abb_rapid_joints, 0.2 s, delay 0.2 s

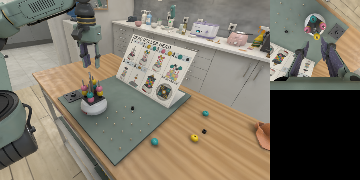R joints -78 114 57 109 54 110 113, 577 91 232, 0 0 -100, -38 93 0, 35. Torso joints 603. Base. Camera 241 -349 470, 69 44 -57, 57 -82 6
MoveAbsJ [-77.6,114.3,56.8,108.9,54.0,109.8,112.7], vmax, fine, tool0;
g_MoveTo 35.1;
Set_torso [602.6];
Set_base [0.0,0.0,0.0];

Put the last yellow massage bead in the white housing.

MoveAbsJ [-66.0,117.3,58.4,107.6,52.5,108.0,102.4], vmax, fine, tool0;
Set_base [0.0,0.1,0.0];
